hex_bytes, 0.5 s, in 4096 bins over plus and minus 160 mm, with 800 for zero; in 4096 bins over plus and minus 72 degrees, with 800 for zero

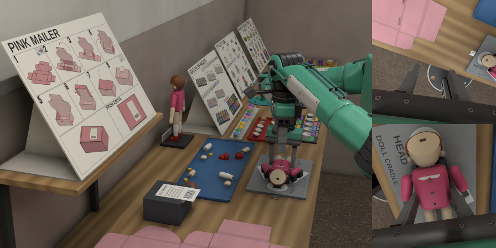R 329 713 1589, 0 100 0, -96 0 30, 59. L 257 518 1272, 1 100 0, 11 0 99, 54. Base. Camera 773, 0 34 94, 100 -1 0

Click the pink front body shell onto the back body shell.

80B7FC7BC80580780054A8018027FE800800800835800800800
